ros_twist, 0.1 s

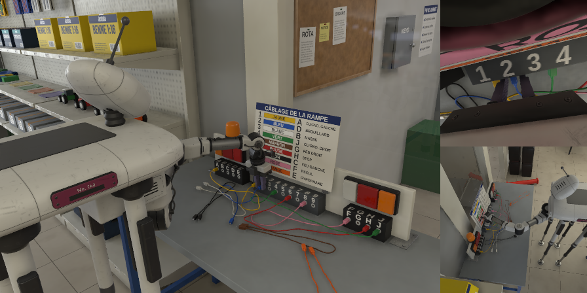R 867 110 48, 12 1 -99, -3 -100 -1, 24. Base. Camera -255 -865 800, 63 69 -35, 72 -69 -6

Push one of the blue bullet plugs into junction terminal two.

twist: {linear: {x: -0.007, y: 0.002, z: 0.011}, angular: {x: 0.00, y: 0.00, z: 0.00}}
gripper: {position: 0.024}
cmd_vel: {linear: {x: 0.000, y: 0.000}, angular: {z: 0.00}}
